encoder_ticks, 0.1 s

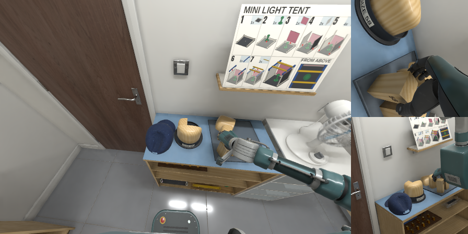R joints 36 72 -67 125 17 -58 36, 457 -268 118, 17 -40 -90, 90 44 -2, 69, tips 15 6 124, 21 90 126, 4 89 126, -12 88 122, -27 83 111. Torso joints 839. Base. Camera 131 -2 708, 66 3 -75, 4 -100 0
2455,2867,1284,3472,2240,1388,2461,69,15,6,124,21,90,126,4,89,126,-12,88,122,-27,83,111,839,0,0,2048

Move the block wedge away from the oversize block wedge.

2449,2862,1282,3467,2229,1392,2466,61,15,10,124,21,86,126,4,84,126,-12,83,122,-28,86,109,839,0,0,2048
